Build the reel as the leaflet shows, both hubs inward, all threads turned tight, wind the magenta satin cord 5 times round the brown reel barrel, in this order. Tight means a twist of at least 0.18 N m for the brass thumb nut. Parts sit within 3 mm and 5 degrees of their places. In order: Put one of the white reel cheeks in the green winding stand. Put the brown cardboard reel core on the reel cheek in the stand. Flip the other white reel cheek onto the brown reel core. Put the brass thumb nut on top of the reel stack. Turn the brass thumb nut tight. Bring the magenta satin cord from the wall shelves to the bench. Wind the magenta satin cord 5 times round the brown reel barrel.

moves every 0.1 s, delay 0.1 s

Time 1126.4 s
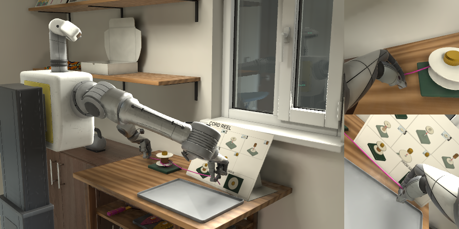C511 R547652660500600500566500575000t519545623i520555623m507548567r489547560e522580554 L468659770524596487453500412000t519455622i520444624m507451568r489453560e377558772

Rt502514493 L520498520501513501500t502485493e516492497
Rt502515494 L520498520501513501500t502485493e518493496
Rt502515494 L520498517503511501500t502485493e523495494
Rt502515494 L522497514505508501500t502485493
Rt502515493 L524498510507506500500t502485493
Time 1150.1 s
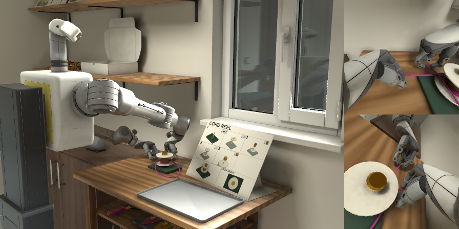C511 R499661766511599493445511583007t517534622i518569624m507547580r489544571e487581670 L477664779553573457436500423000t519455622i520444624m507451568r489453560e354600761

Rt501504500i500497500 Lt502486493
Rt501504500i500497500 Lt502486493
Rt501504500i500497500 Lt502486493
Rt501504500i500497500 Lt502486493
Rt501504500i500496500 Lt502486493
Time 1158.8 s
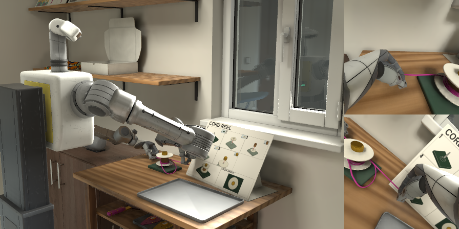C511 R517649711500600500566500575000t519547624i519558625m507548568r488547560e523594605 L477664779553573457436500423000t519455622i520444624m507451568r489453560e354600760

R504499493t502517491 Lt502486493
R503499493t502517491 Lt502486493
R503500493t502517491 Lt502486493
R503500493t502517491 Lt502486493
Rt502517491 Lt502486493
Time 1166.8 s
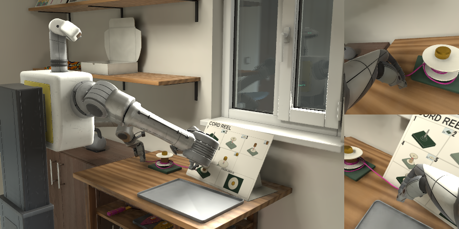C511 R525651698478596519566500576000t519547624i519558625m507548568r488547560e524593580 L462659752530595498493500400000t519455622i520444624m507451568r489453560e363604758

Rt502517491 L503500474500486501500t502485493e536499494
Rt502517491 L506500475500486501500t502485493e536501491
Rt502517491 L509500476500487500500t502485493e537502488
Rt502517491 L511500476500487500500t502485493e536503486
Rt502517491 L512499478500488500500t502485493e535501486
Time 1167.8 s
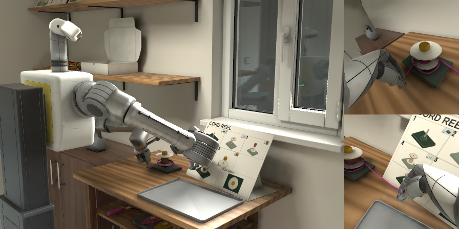C511 R525651698478595520566500576000t519547624i519558625m507548568r488547560e524593580 L471659731531594512535501406000t519455622i520444624m507451568r489453560e393605749

Rt502517491 Lt502485493
Rt502517491 Lt502485493
Rt502517491 Lt502485493
R499499501t502517491 L498499501t502485493
R498499501t502517491 L497500501t502485493
Rt502517491 L498500501t502485493
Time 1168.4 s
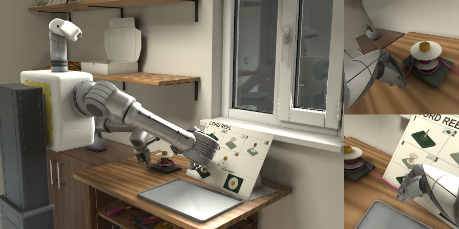C511 R525651698478595520566500576000t519547624i519558625m507548568r488547560e524593580 L470659731530595512535500406000t519455622i520444624m507451568r489453560e393605749

Rt502517491 Lt502485493
Rt502517491 Lt502485493
Rt502517491 Lt502485493
R500499499t502517491 L500499498500499500500t502485493
R501499496t502517491 L503499496500498498500t502485493e508498498
R502500494t502517491 L505499494501497497500t502485493e511496498
R503500493t502517491 L506499494501497497500t502485493e512496496
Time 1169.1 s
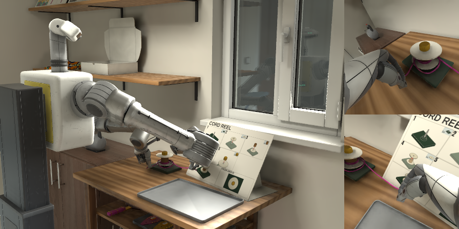C511 R525651697478596519566500576000t519547624i519558625m507548568r488547560e524593579 L471659730532594513537500407000t519455622i520444624m507451568r489453560e395604748

R503499493t502517491 L507498494501497497500t502485493e512496496
R502499494t502517491 L506499494501497497500t502485493e512496496
R501500496t502517491 L506499495502497497500t502485493e512496496
R500499498t502517491 L507499496502497496500t502485493e511495496
R499499499t502517491 L507499497502498496500t502485493e510495496
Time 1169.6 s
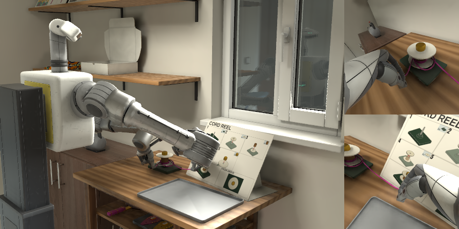C511 R527652694478595520566500576000t519547624i519558625m507548568r488547560e524592577 L475659728535592517542500409000t519455622i520444624m507451568r489453560e400603746

Rt502517491 L507499497502498496500t502485493e510495497
Rt502517491 L506499497502498496500t502485493e510496497
Rt502517491 L506499497502498496500t502485493e510495497
Rt502517491 L505499498501498497500t502485493e508496497
Rt502517491 Lt502485493
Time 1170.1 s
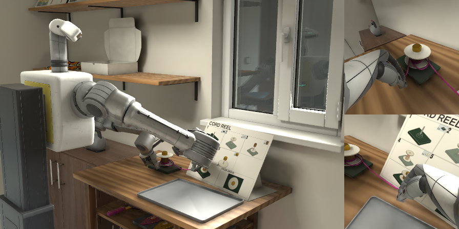C511 R527652694478595520566500576000t519547624i519558625m507548568r488547560e524592576 L480659726541588522545501411000t519455622i520444624m507451568r489453560e406600745

Rt502517491 Lt502485493
Rt502517491 Lt502485493
Rt502517491 Lt502485493
R500499498t502517491 Lt502485493
R501499496t502517491 Lt502485493
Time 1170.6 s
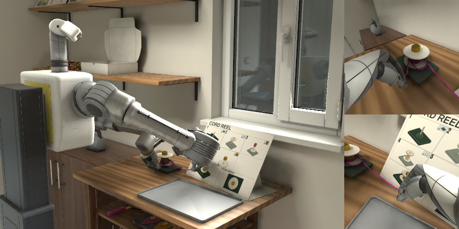C511 R527652694478595520566500576000t519547624i519558625m507548568r488547560e524592576 L481659726542588522546500411000t519455622i520444624m507451568r489453560e406600744

R502499494t502517491 Lt502485493
R503499493t502517491 Lt502485493
R503499492t502517491 Lt502485493
R502499493t502517491 Lt502485493
R502499493t502517491 Lt502485493
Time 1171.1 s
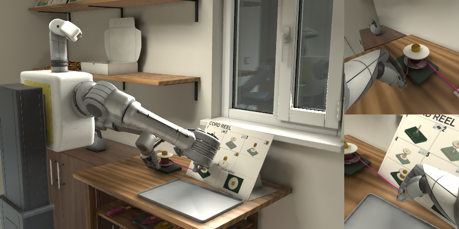C511 R529652691478596520565500576000t519547624i519558625m507548568r488547560e524591573 L481659726542588522546500411000t519455622i520444624m507451568r489453560e406600744

R503499493t502517491e502494497 Lt502485493
R502499494t502517491 Lt502485493
Rt502517491 Lt502485493
Rt502517491 Lt502485493
Rt502517491 Lt502485493
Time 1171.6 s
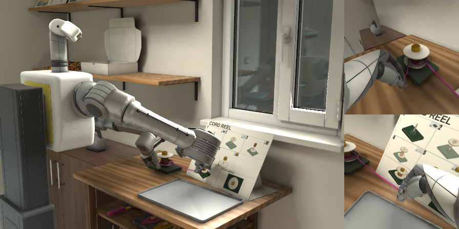C511 R531652688478595520566500576000t519547624i519558625m507548568r488547560e524589571 L481659726542588522546500411000t519455622i520444624m507451568r489453560e406600744

R499499500t502517491 Lt502485493
Rt502517491 Lt502485493
Rt502517491 Lt502485493
R500499499499500499500t502517491 L496499501500501501500t502485493e500495503
R501498497498500498500t502517491 L490499503498503503500t502485493e499487510
R501498495497500497500t502517491 L484498507497506506500t502485493e496480516
R501499494497500496500t502517491 L480498511496508508500t502485493e493476520
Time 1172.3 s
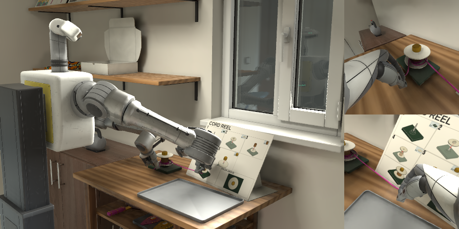C511 R531652688479596518566500576000t519547624i519558625m507548568r488547560e524588571 L479659727541589520544500410000t519455622i520444624m507451568r489453560e406597746

R502499494497500496500t502517491 L477499514496509509500t502485493e486480521
R502499494497500497500t502517491 L477499518497510508500t502485493e477487521
R502498494497500497500t502517491 L479498520498511506500t502485493
R501498495497500496500t502517491 L481499522498512504500t502485493
R501499495497500496500t502517491 L484499523499513503500t502485493
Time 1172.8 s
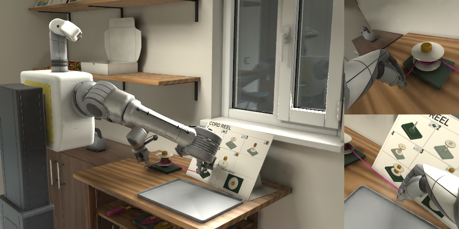C511 R533652684486598512566500575000t519547624i519558625m507548568r488547560e525586570 L467659735530595508525501403000t519456623i520444624m507451568r489453560e394586760

R502499494497500497500t502517491 L488499526499515501500t502485493
R502498494497500497500t502517491 L491499528499516500500t502485493
R502498494497500496500t502517491 L491499529500517500500t502485493
R502499495497500496500t502517491 L493499529500517499500t502485493
R502499494497500497500t502517491 L498499529499516496500t502485493
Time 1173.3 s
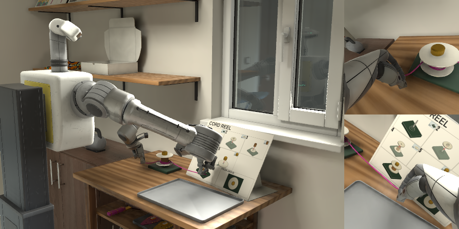C511 R535652681492599508566500575000t519547624i519558625m507548568r488547560e525585569 L462659748529596500499500400000t519456623i520444624m507451568r489453560e381577767

R502499494497500497500t502517491 L502500529498515494500t502485493
R502499494497500497500t502517491 L504501529498515493500t502485493
R502499494497500497500t502517491 L506501528498515493500t502485493
R502499494497500496500t502517491 L507500528498515492500t502485493
R501499495497500497500t502517491 L509501526497514491500t502485493
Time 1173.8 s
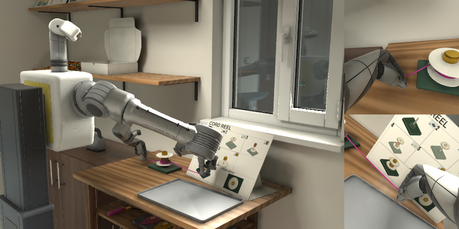C511 R537652678497600502566500575000t519547624i519558625m507548568r488547560e525584569 L463660763536593488470500405000t519456623i520444624m507451568r489453560e367570772

R500499498t502517491 L511503521495512490500t502485493
Rt502517491 L513505518493511489500t502485493
Rt502517491 L514506516493511489500t502485493
Rt502517491 L515506515494511489500t502485493e510505498
Rt502517491 L515506514494510489500t502485493e520502498
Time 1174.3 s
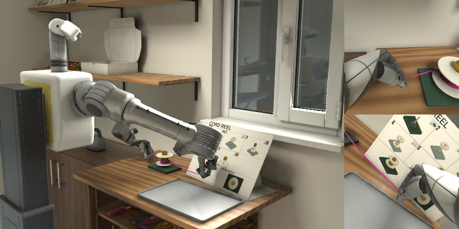C511 R538652677500600500566500575000t519547624i519558625m507548568r488547560e526584569 L471662774547583469447498416000t519456623i520444624m507451568r489453560e364569772

Rt502517491 L512504513495508490500t502485493e524499498
Rt502517491 L510502510496506493500t502485493e523498497
Rt502517491 L505501506497504496500t502485493e519500497
Rt502517491 L502500502t502485493e511501498
R499499499t502517491 L500498500500500499500t502485493e505501499
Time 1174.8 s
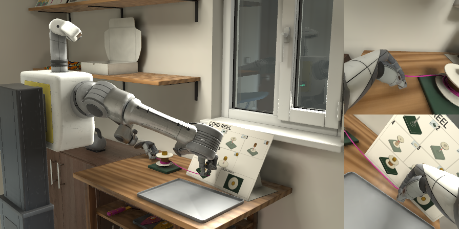C511 R538652677500600500566500575000t519547624i519558625m507548568r488547560e526584569 L476664779552573456436500423000t519456623i520444624m507451568r489453560e373568771

Rt502517491 Lt502485493
Rt502517491 Lt502485493
Rt502517491 Lt502485493
Rt502517491 L499500499t502485493
Rt502517491 Lt502485493
R500499497t502517491 Lt502485493
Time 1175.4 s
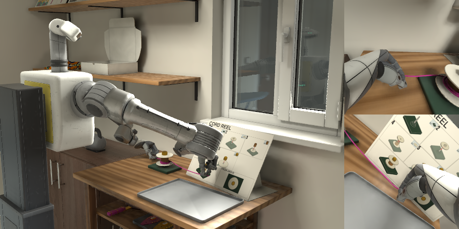C511 R538652677500600500566500575000t519547624i519558625m507548568r488547560e526584569 L477664779553573457436500423000t519456623i520444624m507451568r489453560e372568771

R501499495t502517491 Lt502485493
R502499495t502517491 Lt502485493
R502499495t502517491 Lt502485493
R502499495t502517491 Lt502485493
R502499495t502517491 Lt502485493
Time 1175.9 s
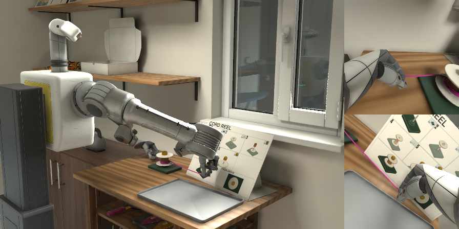C511 R539652675500600500566500575000t519547624i519558625m507548568r488547560e526583568 L477664779553573457436500423000t519456623i520444624m507451568r489453560e372568771

R501499496t502517491 Lt502485493
Rt502517491 Lt502485493
Rt502517491 Lt502485493
Rt502517491 Lt502485493
R497499499t502517491 Lt502485493
R489497498500497500500t502517491 Lt502485493
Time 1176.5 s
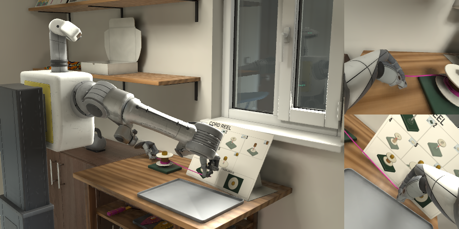C511 R540652673500600500566500575000t519547624i519558625m507548568r488547560e525583566 L477664779553573457436500423000t519456623i520444624m507451568r489453560e372568771

R478494496500493500500t502517491 Lt502485493
R465491493500488500500t502517491e500492492 Lt502485493
R455490492500485500500t502517491e500491491 Lt502485493
R449490495500483500500t502517492e500495495 Lt502485493
R446491499500483501500t502517492e501500501 Lt502485493
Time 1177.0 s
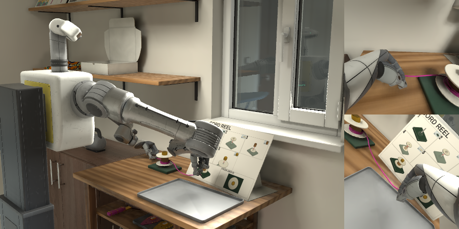C511 R523648671501600500550500586000t519547624i519558625m507548568r488547560e525580562 L477664779553573457436500423000t519456623i520444624m507451568r489453560e372568771

R446493505500483501500t502517491e502505510 Lt502485493
R446495510500484501500t502517491e502510518 Lt502485493
R447496515500484501500t502517491e502513527 Lt502485493
R448497520500485501500t502517492e503515534 Lt502485493
R451498525500487501500t502517492 Lt502485493
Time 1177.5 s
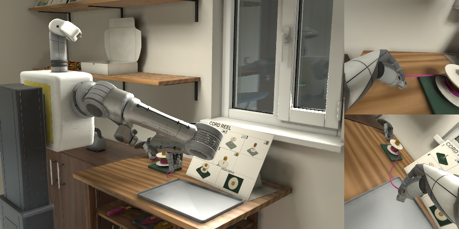C511 R497645674501600500525500597000t519547624i519558625m507548568r488547560e525584568 L477664779553573457436500423000t519456623i520444624m507451568r489453560e373568771

R455498529500488500500t502517491 Lt502485493
R458498534500489500500t502517491 Lt502485493
R462498539500490501500t502517491 Lt502485493
R468499543500491501500t502517491e496506556 Lt502485493
R474499544500491500500t502517491 Lt502485493
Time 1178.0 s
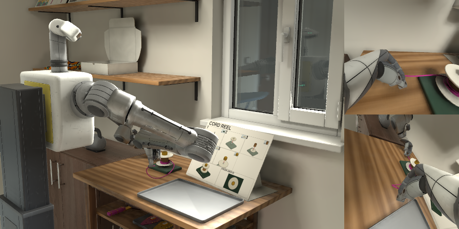C511 R474645691500600500503500600000t519547624i519558625m507548568r488547560e524594594 L477664779553573457436500423000t519456623i520444624m507451568r489453560e372568771

R482499545500493500500t502517491 Lt502485493
R488500545501494500500t502517491 Lt502485493
R494500545501495500500t502517491 Lt502485493
R499500544501496501500t502517491 Lt502485493
R502500544501496501500t502517491 Lt502485493
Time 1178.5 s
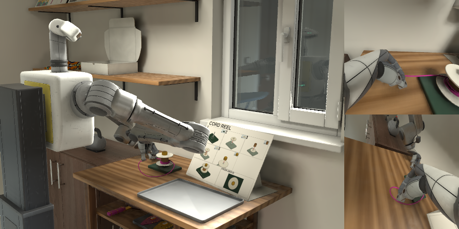C511 R464645716501600499489501599000t519547624i519558625m507548568r488547560e520593620 L476664779553573457436500423000t519456623i520444624m507451568r489453560e372568771

R503500543502497500500t502517491e490489534 Lt502485493
R505499542502498500500t502517491e489490532 Lt502485493
R507499539t502517491e488493529 Lt502485493
R509500538t502517491 Lt502485493
R510500537t502517491 Lt502485493
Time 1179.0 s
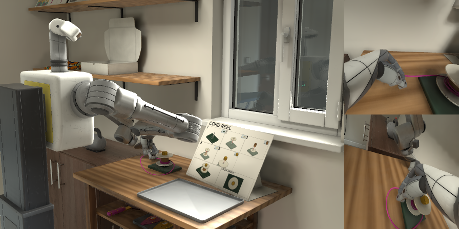C511 R465646742500600499484501599000t519547624i519558625m507548568r488547560e512587642 L476664779553573457436500423000t519456623i520444624m507451568r489453560e372568771

R514500535501503500500t502517491 Lt502485493
R518500533501504500500t502517491 Lt502485493
R522500530502505499500t502517491i503484491 Lt502485493
R524500527502506499500t502517491 Lt502485493
R522499522501506500500t502517491 Lt502485493
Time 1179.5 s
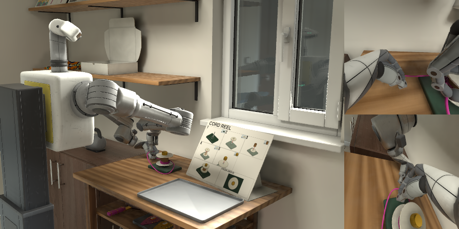C511 R473647761500600499489501599000t519547624i520558625m507548568r488547560e504584654 L476664779553573457436500423000t519456623i520444624m507451568r489453560e372568771

R517499515501505500500t502516491 Lt502485493
R511499507t502516491 Lt502485493
Rt502516491 Lt502485493
Rt502516491 Lt502485493
Rt502516491 Lt502485493
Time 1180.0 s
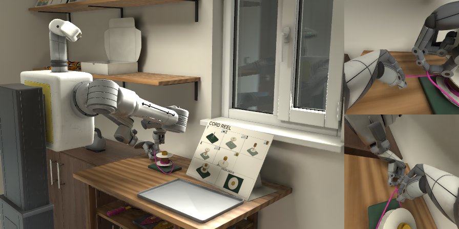C511 R479647767500600500494500600000t519547624i520558625m507548568r488547560e502584656 L476664779553573457436500423000t519456623i520444624m507451568r489453560e372568771

Rt502516491 Lt502485493
R500499499t502516491 Lt502485493
R502498499500502500500t502516491 Lt502485493
R507496498500503500500t502516491 Lt502485493
R510496498500504500500t502516491e501496501 Lt502485493
R511496498500505500500t502516491e501496501 Lt502485493
